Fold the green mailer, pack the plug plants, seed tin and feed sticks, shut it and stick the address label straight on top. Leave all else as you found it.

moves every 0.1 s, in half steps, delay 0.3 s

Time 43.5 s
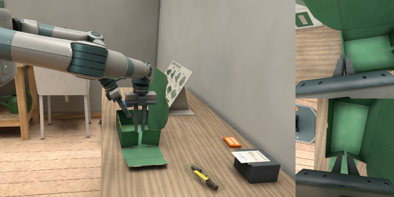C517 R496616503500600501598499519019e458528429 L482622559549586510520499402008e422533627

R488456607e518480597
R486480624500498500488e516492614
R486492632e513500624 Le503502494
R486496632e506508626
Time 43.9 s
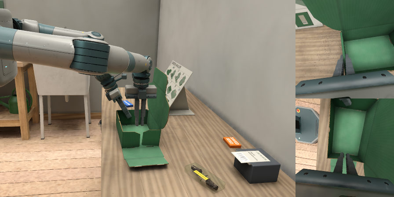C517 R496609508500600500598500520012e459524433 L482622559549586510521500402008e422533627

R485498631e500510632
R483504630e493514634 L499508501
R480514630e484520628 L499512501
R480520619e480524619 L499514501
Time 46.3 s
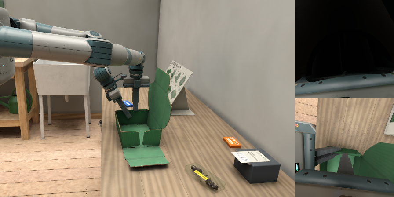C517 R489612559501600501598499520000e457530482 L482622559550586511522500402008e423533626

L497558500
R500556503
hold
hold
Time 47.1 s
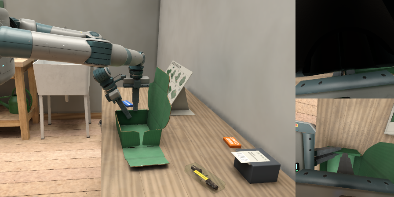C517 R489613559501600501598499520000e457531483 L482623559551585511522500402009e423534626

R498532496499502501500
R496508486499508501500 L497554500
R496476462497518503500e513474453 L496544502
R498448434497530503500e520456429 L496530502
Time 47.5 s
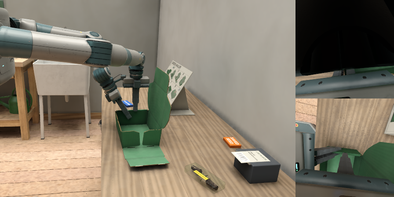C517 R489613559501600501598499520000e457531482 L482623559551585511522500402009e423534626

R507442402499538501500e523454402 L497516503
R515460379500544500500e519468380 L496506502
R519488364500546500500e513486372 L496502502
R522500359500548500500e506494371
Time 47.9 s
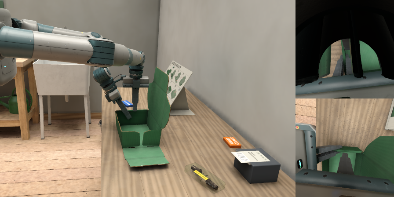C517 R489610555500600500599500512000e459528476 L482623559551585511522500402009e423534626

R522504359499548501500e499498381 L497502500
R522504359499548501500e494500384
R522508359499546501500e488502387
R523510360500546500500e482504388
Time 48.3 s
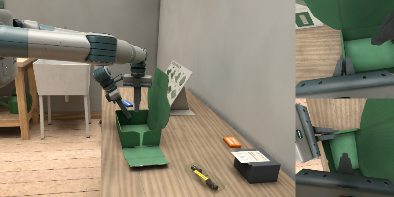C517 R492606537501600500599499490000e462523455 L482623559551585511522500402009e423534627

R523508360500546500500e478502392
R524506363500546500500
R522508361499548501500
R523508360499548501500
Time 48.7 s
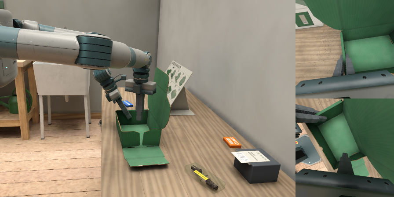C517 R496607510500600500592500460000e460523435 L482623559550586511521500402009e423534627

R523506360500548500500e465502410
R524508363500546500500
R523512370500546500500
R520522381501546501500
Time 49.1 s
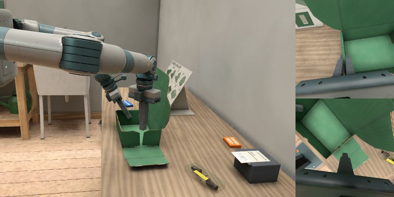C517 R500608487500600500577500437000e455523417 L482623559550586511521500402009e423533627

R517534403503548503500
R514546421506548503500
R511560440506548503500e483528477
R508570449507546504500
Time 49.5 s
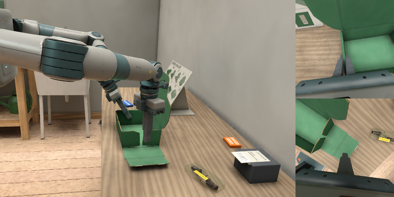C517 R504610465500600501557501418000e448524403 L482623559550586511521500402009e423533627

R507576466509536502500
R503580479509526502500
R500570494507514501500
R497556503507506501500
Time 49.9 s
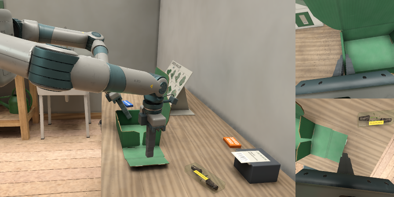C517 R507617454499600504536504407000e445528397 L482623559550586511521500402009e423534627

R495530517507502501500
R492508527511500502500
R492484533517500502500
R490470532523500504500
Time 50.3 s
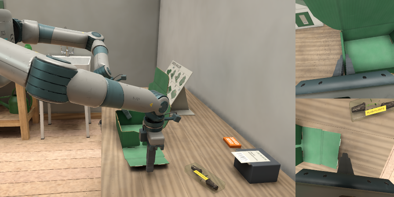C517 R507631450498600510521510403000e443535397 L482623559550586511522500402009e423534627

R489460536527500506500
R488458543527500506500
R485460559523500504500e503496503
R483468570517500505500
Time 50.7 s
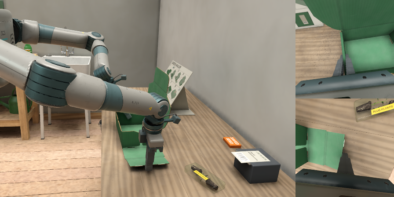C517 R506631455496598518521518404000e443537396 L482623559550586511522500402009e423534627

R481484575511498502500
R485500562
R486510552
R487516545501500501500
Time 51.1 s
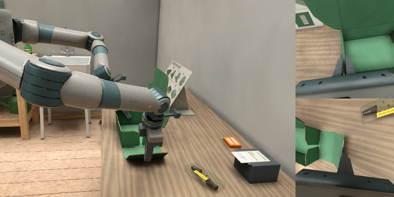C517 R505624462494595531520532407000e442536394 L482623560550586511522500402009e422534627

R489498536
R490472532
R491452535
R491446535500500500510
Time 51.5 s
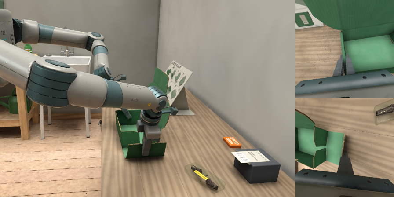C517 R503625471493594533520534408000e443537398 L482623560550586511521500402009e423534627

R488450540
R487454547500500500514
R487462553e517484526
R486472557501500499513e520488531
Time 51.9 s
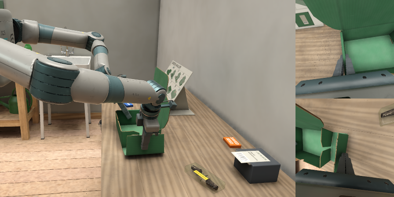C517 R502620476493594533520534408010e445535399 L482623560550586511521500402009e423534627

R484482560e520492534
R484490563500498500507e519496536
R484498563
R484502563
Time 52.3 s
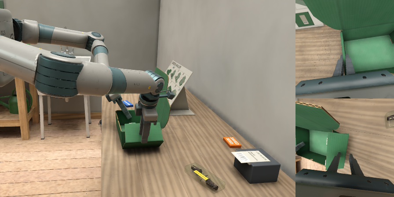C517 R500613484493594533520534408037e447532401 L482623560550586511522500402009e423534627

R485504559500500500500
R486508552500500500508
R488514540498500493500
R490518532495500488500
